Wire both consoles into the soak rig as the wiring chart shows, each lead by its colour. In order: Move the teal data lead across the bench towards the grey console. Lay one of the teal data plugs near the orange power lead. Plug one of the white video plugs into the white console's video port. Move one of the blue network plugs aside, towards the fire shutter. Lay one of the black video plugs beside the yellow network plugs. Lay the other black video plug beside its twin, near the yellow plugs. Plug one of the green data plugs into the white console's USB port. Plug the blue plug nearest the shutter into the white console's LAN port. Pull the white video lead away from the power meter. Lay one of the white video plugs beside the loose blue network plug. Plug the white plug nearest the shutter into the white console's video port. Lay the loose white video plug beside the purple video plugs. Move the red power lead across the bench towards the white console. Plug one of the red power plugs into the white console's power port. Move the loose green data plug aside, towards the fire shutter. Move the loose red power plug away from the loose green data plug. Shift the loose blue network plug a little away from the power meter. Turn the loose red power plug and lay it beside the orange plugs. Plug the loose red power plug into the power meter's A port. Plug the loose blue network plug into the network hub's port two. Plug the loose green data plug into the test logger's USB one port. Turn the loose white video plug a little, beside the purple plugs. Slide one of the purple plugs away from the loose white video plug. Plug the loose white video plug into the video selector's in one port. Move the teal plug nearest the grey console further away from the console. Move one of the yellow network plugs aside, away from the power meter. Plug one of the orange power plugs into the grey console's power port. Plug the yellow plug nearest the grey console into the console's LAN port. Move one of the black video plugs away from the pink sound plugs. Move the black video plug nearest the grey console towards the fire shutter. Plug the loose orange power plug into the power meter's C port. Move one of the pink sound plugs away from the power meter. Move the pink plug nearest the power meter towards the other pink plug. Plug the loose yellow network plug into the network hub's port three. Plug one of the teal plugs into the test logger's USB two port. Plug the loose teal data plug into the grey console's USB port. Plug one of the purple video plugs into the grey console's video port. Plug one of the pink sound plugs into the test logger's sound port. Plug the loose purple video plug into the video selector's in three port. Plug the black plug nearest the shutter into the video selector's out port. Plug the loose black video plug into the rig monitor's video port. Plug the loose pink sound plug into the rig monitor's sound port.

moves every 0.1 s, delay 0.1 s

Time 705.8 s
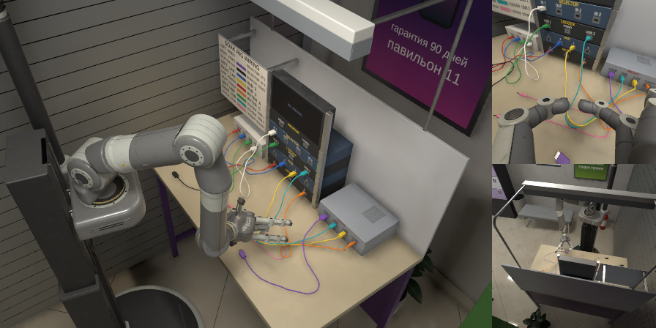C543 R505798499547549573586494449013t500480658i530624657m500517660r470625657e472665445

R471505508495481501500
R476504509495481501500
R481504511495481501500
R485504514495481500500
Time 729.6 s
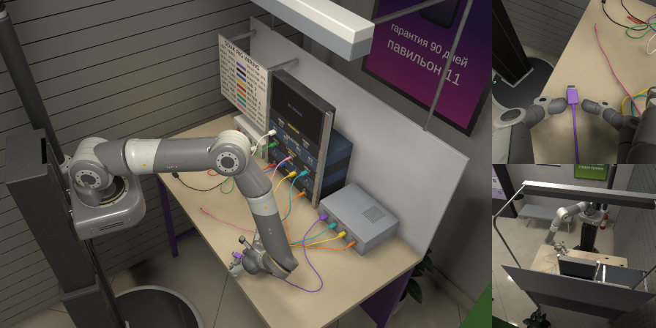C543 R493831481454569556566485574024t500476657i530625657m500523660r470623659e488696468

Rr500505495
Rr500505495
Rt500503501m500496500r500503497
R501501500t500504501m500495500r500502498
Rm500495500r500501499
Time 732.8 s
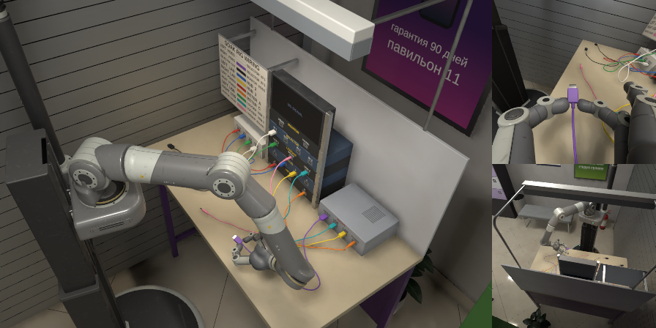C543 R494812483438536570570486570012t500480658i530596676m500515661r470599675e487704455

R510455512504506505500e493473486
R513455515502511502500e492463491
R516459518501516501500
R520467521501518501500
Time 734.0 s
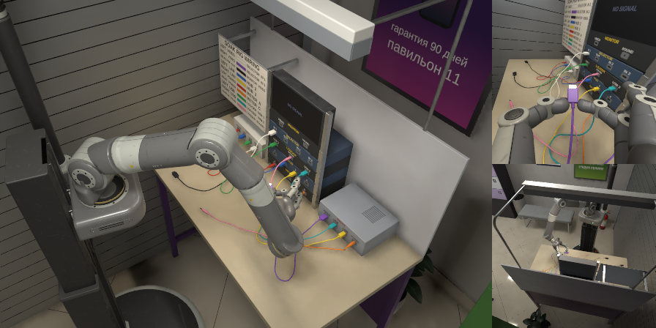C543 R522780511495529596599488509012t500480658i530595677m500515661r470598676e479674452

R515494518499519500500
R512494516497519500500
R509494515495518501500
R507494514494517501500
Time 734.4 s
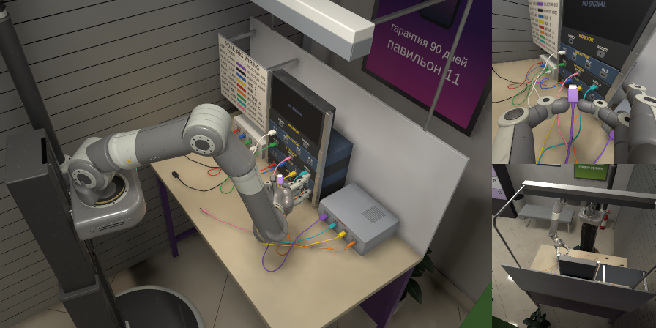C543 R529777519521532593598489482012t500480658i530595677m500515661r470598676e475666456

R507494512493517502500
R506493512493517503500
R504493512494516502500
R503493512495516502500
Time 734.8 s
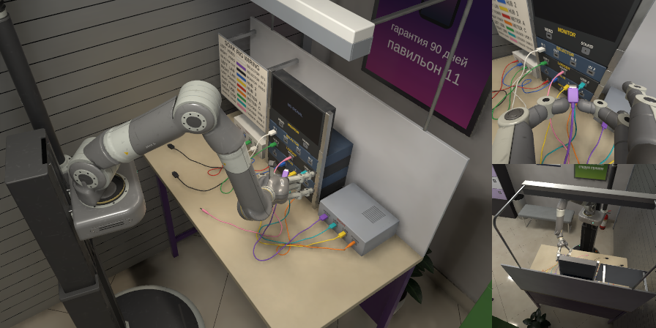C543 R532774524542541581590489458012t500480658i530595677m500515661r470598676e470654463

R503492511495517503500
R502492511495518504500
R500492512495517504500
R500492511496517503500e481482531
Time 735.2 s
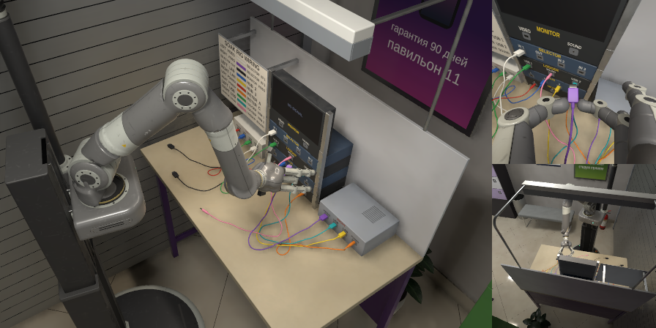C543 R533771529559549564577490437012t500480659i530595677m500515661r470598676e463645472

R501492511496518503500
R502495511496518504500
R504498512496517505500
R510502513496516506500
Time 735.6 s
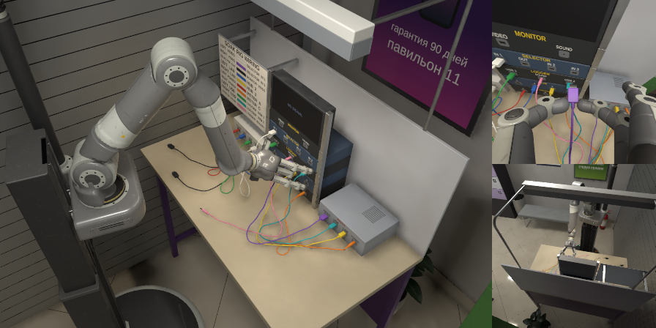C543 R534769533570556544559490420012t500480659i530595677m500515661r470598676e455638485

R515506515495515507500
R520513518494510510500t500509495m500487493r500499500
R525517519494504511500
R524518515496501507500
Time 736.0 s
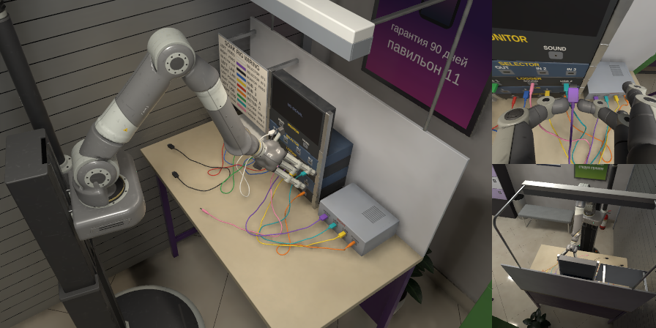C543 R541774539568568528545491411012t500480659i530595677m500515661r470597676e452639498

R519515511498500503500r500498500
R510508506
hold
Rt500508495i500499500m500489494
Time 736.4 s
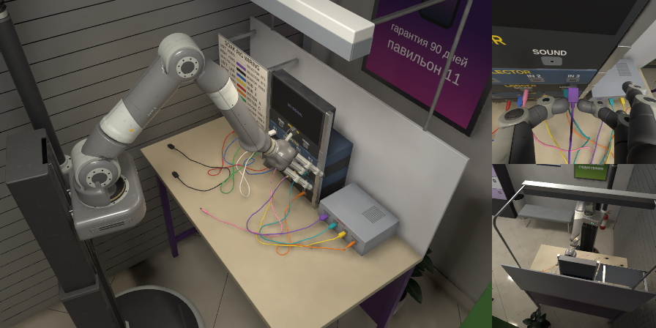C543 R548779543564572526545491411012t500480659i530595677m500515661r470594676e457645504

Rt500505497m500493497r500500501
Rm500494497
R501500499502497503500
R503500498504494506500e513501467
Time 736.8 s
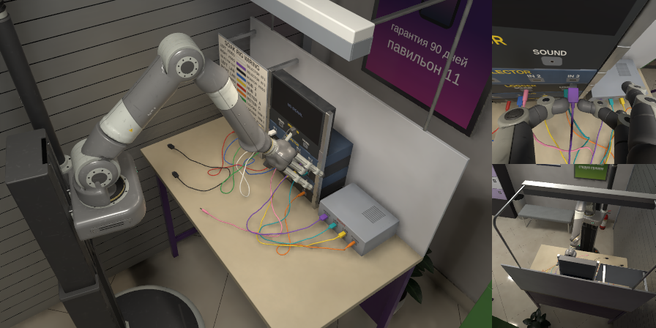C543 R547779544564572526546491412012t500480658i530594677m500515661r470595677e456645504

R505499496504495505500i500501500m500493496
R504499499502497503500t500506496m500491495r500500499
R502499503t500505497m500493497
R503500504
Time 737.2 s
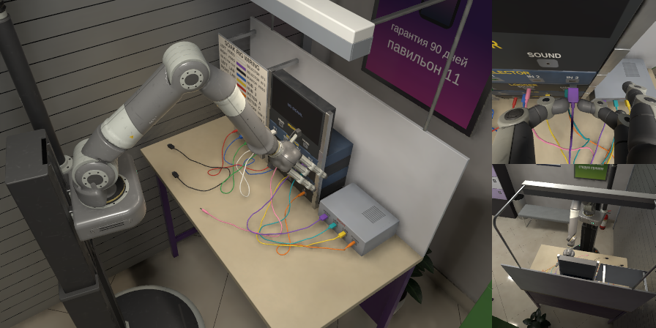C543 R549779543558575533552498414012t500480658i530595677m500515661r470594677e461645493

R504500502
R504500501
hold
hold
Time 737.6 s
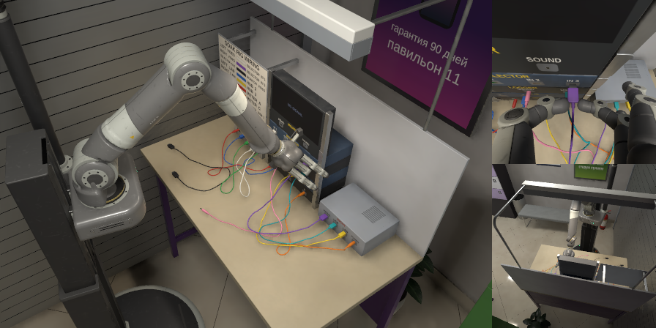C543 R550779544557575533552498414012t500480658i530595677m500516661r470594676e461646493

hold
R500500501500500499500
R500500501501501496500t500506497m500491495
R499500501502502493500
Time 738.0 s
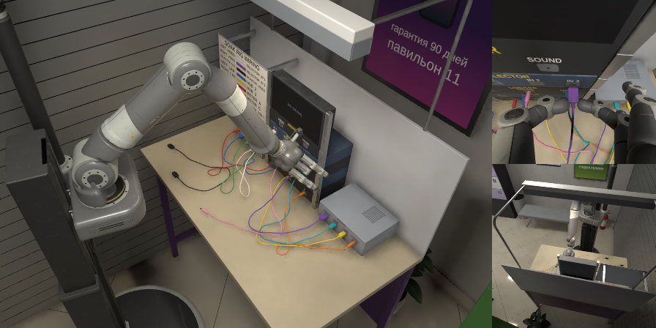C543 R550779544559574533551497414012t500480658i530595677m500516661r470594676e461646494

R499500500503503491500m500490495e498502515
R500500500503503491500
R500501500505502489500
R500502499508501487500t500507496m500489494
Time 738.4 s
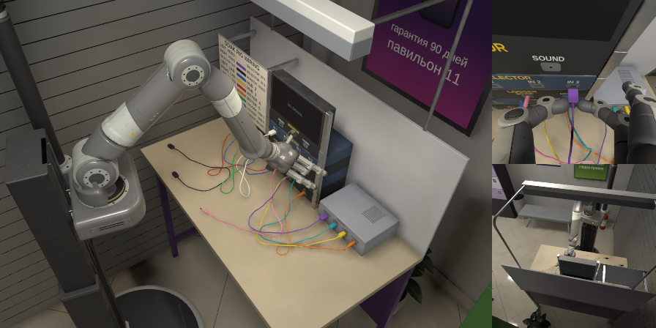C543 R550778545569564534548495412012t500480658i530595677m500516661r470594676e461647499

R500502498509500486500t500508496m500487493
R500501499509500485500t500509495m500486492
R500502500509500485500t500510494m500484490
R501502500509500487500t500511494m500482489
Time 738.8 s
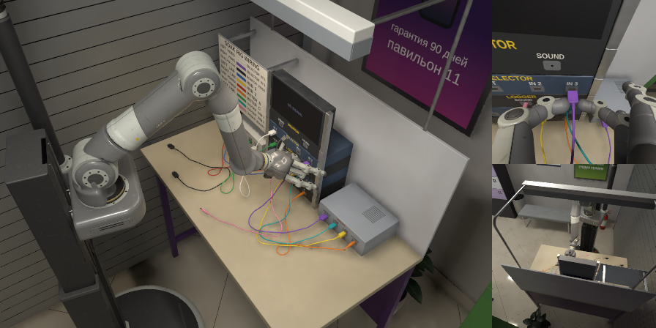C543 R550779544581543540547496412012t500480658i530595677m500516661r470594676e467654497

R502501501506500492500t500512493m500480488
R504500502
R505500503
R506501503500500499500
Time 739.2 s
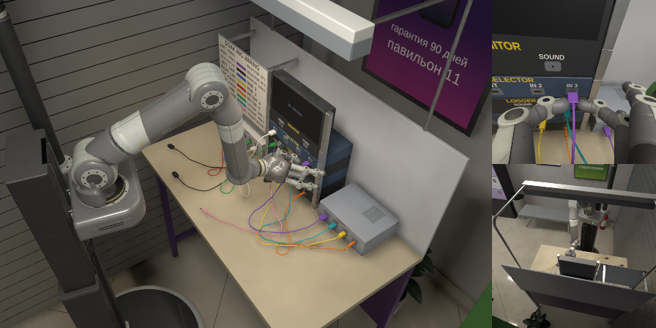C543 R550779544584533543546497411012t500480658i530595677m500516661r470594676e473661495

R507501504
R508500504
R508500505
R509500506
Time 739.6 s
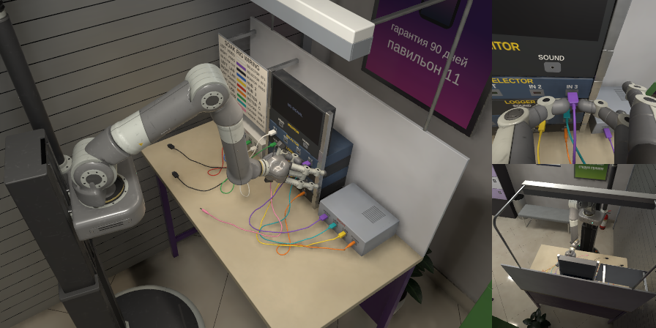C543 R551779545584532543546497411012t500481657i530595677m500516661r470594676e473662495

hold
hold
hold
hold
hold
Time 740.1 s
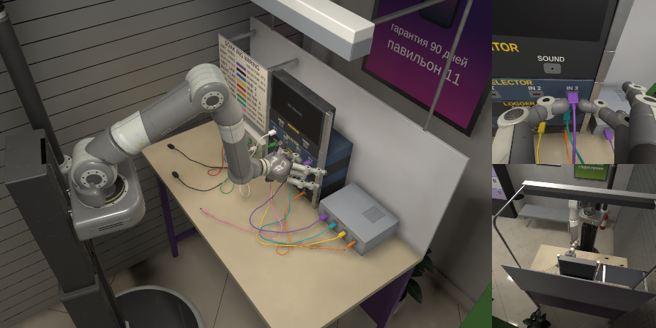C543 R552779545584532543546497411012t500481657i530595677m500516661r470594676e473662495

R504500502t500509496m500484492
R503500501t500503499m500494498
R501500500t500499500m500501500
R499500498t500498500m500502500
R496497497t500496500m500504500
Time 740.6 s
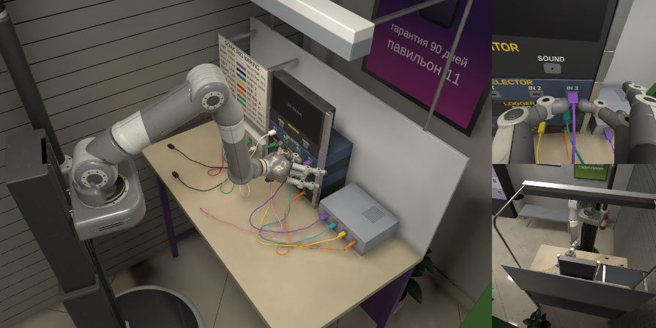C543 R552779545584532543546497411013t500480658i530595677m500516661r470594676e473662495

R492493496t500495500m500505500e495492500
R486487496i500515492m500505500r500514493e490485500
R479483497500499501500t500498500i500517491r500520489e487480498
R468484503499494501500i500516490m500502499
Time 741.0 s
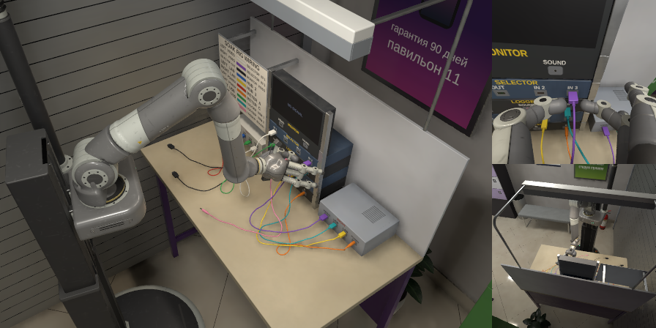C543 R547775544584532543546497411023t500476658i530603673m500521661r470602673e471658495

R460489509498488502500i500513491r500514490
R457495513497485503500i500511491r500511492
R456500517497483503500i500510492r500509493
R455504521497483503500r500506495
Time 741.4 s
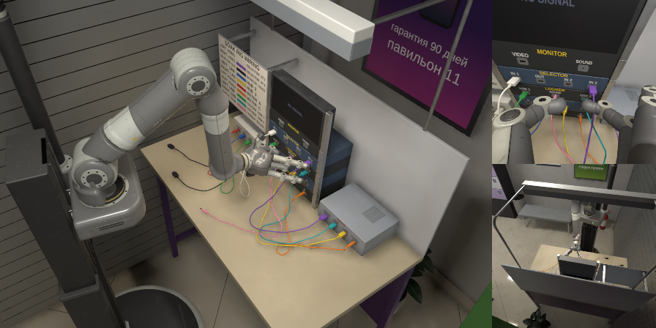C543 R529770548574537556562496421024t500475658i530619662m500523660r470620660e465649492

R455508522497484502500e494496507
R455509523497485502500i500503497e495499510
R455509525496485502500e496499510
R456509525496485502500e497500511
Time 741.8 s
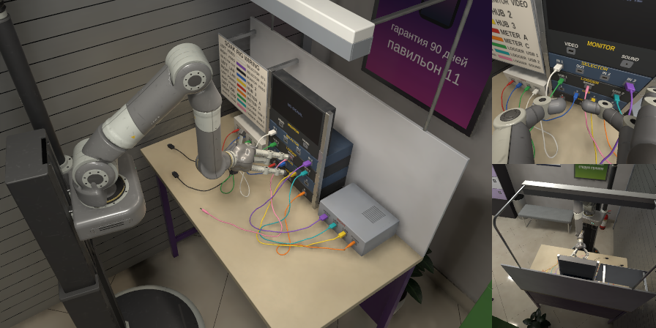C543 R509774559558542570578494438024t500475658i530623659m500523660r470624657e462647495

R456511525497484502500i500503497e498502513
R458511525496484502500i500504496
R458511526496483501500
R459511526496482501500
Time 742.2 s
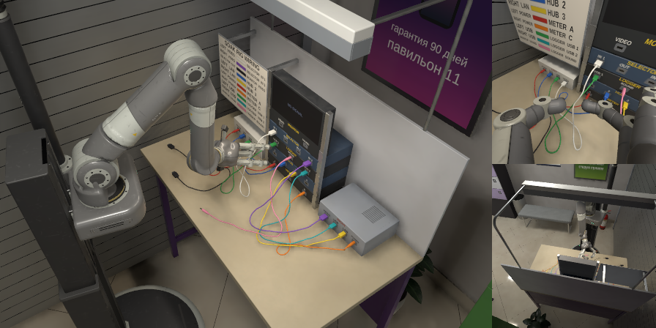C543 R489778570540547579591493459024t500475658i530622660m500523660r470625657e461648501

R461512525495482501500i500505496
R463512526495482500500e494503520
R465513526495482500500i500502498e494504521
R465514527495482500500e495506521
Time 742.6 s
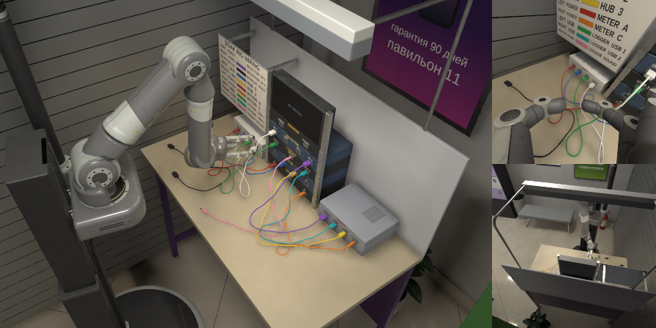C543 R471784582517553583598491485024t500475658i530625657m500523660r470625657e459649508

R465515528495482500500e494508522
R464516530495482499500e493509524
R464517531496483499500e492511526
R464517532496484499500
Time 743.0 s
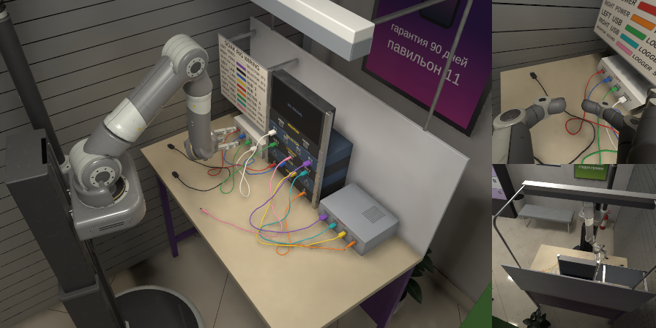C543 R455791595495559581599490513024t500475658i530625657m500523660r470625657e457653518

R464518532496484498500
R465519533496485498500
R465520533497485498500e489517529
R466520533497485498500e487518530
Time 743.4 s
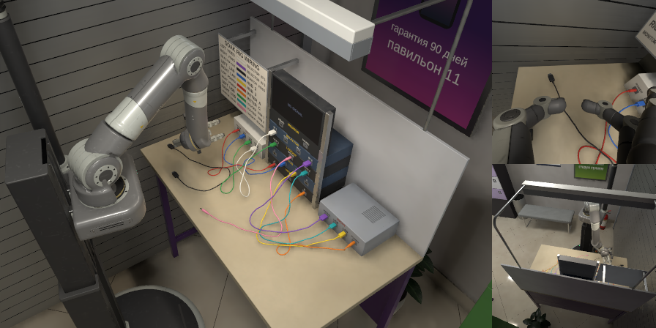C543 R439800610478563574592489537024t500475658i530625657m500523660r470625657e453660530

R467521532497485497500
R469524531497484497500
R470526529497484497500
R474529526498488497500
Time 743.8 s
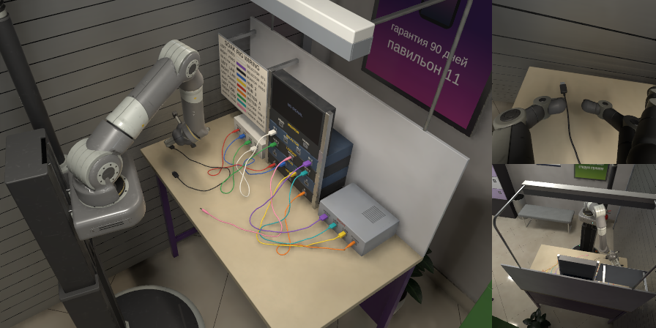C543 R424811624463568564580487559024t500475658i530625657m500523660r470625657e448670543

R478531521499493498500e486530524
R485530513
R493524506
R499513501
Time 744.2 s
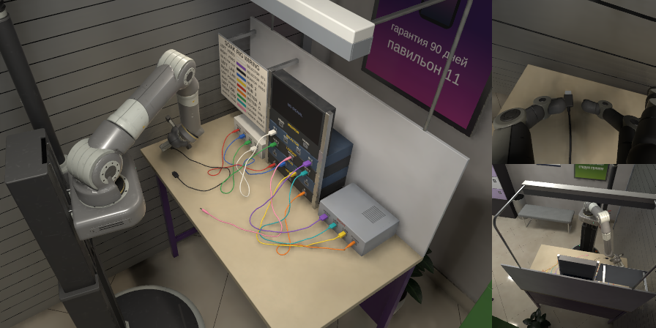C543 R415824632459569559573487567024t500475658i530625657m500523660r470625657e444683553

R500504500
R500500500
hold
R501500499
